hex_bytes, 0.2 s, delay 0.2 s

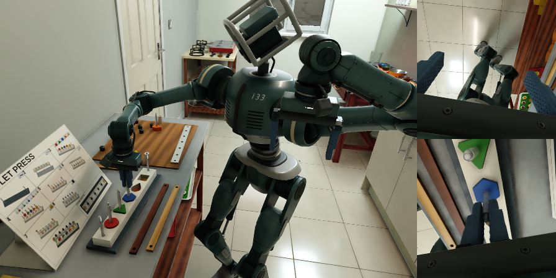R -272 627 841, 0 100 0, -98 1 20, 9. L 212 316 564, 0 100 0, -96 0 29, 110. Base. Camera 740, 1 47 88, 100 -3 0

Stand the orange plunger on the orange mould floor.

800800800800800800C90800800800800800800000800800800
